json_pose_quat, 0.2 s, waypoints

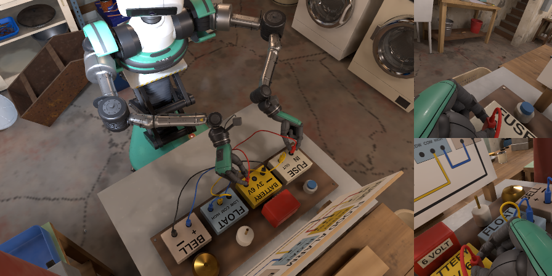R 728 16 85, 64 45 -62, 58 -81 2, 1, tips 16 36 125, 17 58 126, 7 46 63, -11 43 55, -22 42 51. L 705 238 84, 71 -32 -63, -41 -91 1, 1, tips 16 -35 124, 16 -57 125, 6 -45 62, -10 -43 56, -22 -42 50. Base. Camera 1037 -317 982, -48 28 -83, 50 87 1
{"right": {"position": [0.728, 0.016, 0.085], "rotation": [0.124, -0.856, -0.279, -0.416], "gripper": 0.001, "thumb": [0.016, 0.036, 0.125], "index": [0.017, 0.058, 0.126], "middle": [0.007, 0.046, 0.063], "ring": [-0.011, 0.043, 0.055], "little": [-0.022, 0.042, 0.051]}, "left": {"position": [0.705, 0.238, 0.084], "rotation": [0.093, 0.883, -0.186, 0.420], "gripper": 0.001, "thumb": [0.016, -0.035, 0.124], "index": [0.016, -0.057, 0.125], "middle": [0.006, -0.045, 0.062], "ring": [-0.010, -0.043, 0.056], "little": [-0.022, -0.042, 0.050]}, "base": [0.000, 0.000, 0.000]}

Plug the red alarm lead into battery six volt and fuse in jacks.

{"right": {"position": [0.728, 0.016, 0.083], "rotation": [0.125, -0.857, -0.279, -0.415], "gripper": 0.000, "thumb": [0.020, 0.065, 0.111], "index": [0.022, 0.029, 0.111], "ring": [-0.011, 0.044, 0.055]}, "left": {"position": [0.707, 0.237, 0.081], "rotation": [0.094, 0.883, -0.186, 0.420], "gripper": 0.000, "thumb": [0.020, -0.062, 0.113], "index": [0.021, -0.030, 0.112], "middle": [0.006, -0.045, 0.063], "little": [-0.021, -0.041, 0.051]}}
